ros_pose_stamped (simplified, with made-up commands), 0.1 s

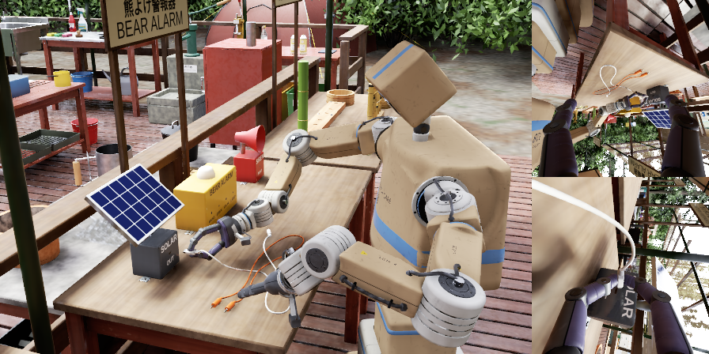R 592 -100 69, 78 59 -19, 13 15 98, 2, tips 0 -9 144, 0 9 145. L 378 252 161, 16 -76 -63, 98 21 0, 126, tips 0 75 146, 0 -74 147. Base. Camera 416 1303 811, -1 -93 -35, -100 2 -1
right_pose: {position: {x: 0.5922, y: -0.1005, z: 0.0691}, orientation: {x: 0.331, y: 0.698, z: 0.564, w: 0.293}}
right_gripper: {position: 0.0017}
right_thumb: {thumb_x: 0.0000, thumb_y: -0.0094, thumb_z: 0.1443}
right_index: {index_x: 0.0000, index_y: 0.0089, index_z: 0.1455}
left_pose: {position: {x: 0.3776, y: 0.2525, z: 0.1606}, orientation: {x: 0.567, y: 0.701, z: -0.272, w: 0.336}}
left_gripper: {position: 0.1261}
left_thumb: {thumb_x: 0.0000, thumb_y: 0.0746, thumb_z: 0.1460}
left_index: {index_x: 0.0000, index_y: -0.0740, index_z: 0.1466}
base: {forward: 0.0000, left: 0.0000, turn_left: 0.000}

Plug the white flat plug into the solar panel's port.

right_pose: {position: {x: 0.6069, y: -0.0927, z: 0.0592}, orientation: {x: 0.298, y: 0.678, z: 0.604, w: 0.296}}
right_gripper: {position: 0.0000}
right_thumb: {thumb_x: 0.0000, thumb_y: 0.0205, thumb_z: 0.1248}
right_index: {index_x: 0.0000, index_y: -0.0351, index_z: 0.1095}
left_pose: {position: {x: 0.3776, y: 0.2526, z: 0.1606}, orientation: {x: 0.567, y: 0.701, z: -0.272, w: 0.336}}
base: {forward: 0.0001, left: 0.0000, turn_left: 0.000}
